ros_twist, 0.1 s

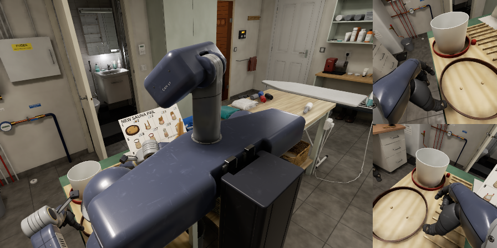R 482 76 1001, -5 38 -92, 99 13 0, 47, tips 15 4 124, 15 89 126, 6 44 74, -10 40 66, -22 39 60. L 457 288 964, 5 -39 -92, -99 -13 0, 47, tips 15 -4 125, 15 -89 125, 7 -44 74, -10 -40 66, -21 -39 60. Base. Camera -252 287 1645, 70 -56 -45, -64 -77 -4

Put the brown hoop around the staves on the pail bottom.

right_twist: {linear: {x: 0.000, y: 0.000, z: -0.175}, angular: {x: 0.00, y: 0.00, z: 0.00}}
right_gripper: {position: 0.047}
right_thumb: {thumb_x: 0.000, thumb_y: 0.000, thumb_z: 0.000}
right_index: {index_x: 0.000, index_y: 0.000, index_z: 0.000}
right_middle: {middle_x: 0.000, middle_y: 0.000, middle_z: 0.000}
right_ring: {ring_x: 0.000, ring_y: 0.000, ring_z: 0.000}
right_little: {little_x: 0.000, little_y: 0.000, little_z: 0.000}
left_twist: {linear: {x: 0.000, y: 0.000, z: -0.102}, angular: {x: 0.00, y: 0.00, z: 0.00}}
left_gripper: {position: 0.047}
left_thumb: {thumb_x: 0.000, thumb_y: 0.000, thumb_z: 0.000}
left_index: {index_x: 0.000, index_y: 0.000, index_z: 0.000}
left_middle: {middle_x: 0.000, middle_y: 0.000, middle_z: 0.000}
left_ring: {ring_x: 0.000, ring_y: 0.000, ring_z: 0.000}
left_little: {little_x: 0.000, little_y: 0.000, little_z: 0.000}
cmd_vel: {linear: {x: 0.000, y: 0.000}, angular: {z: 0.00}}
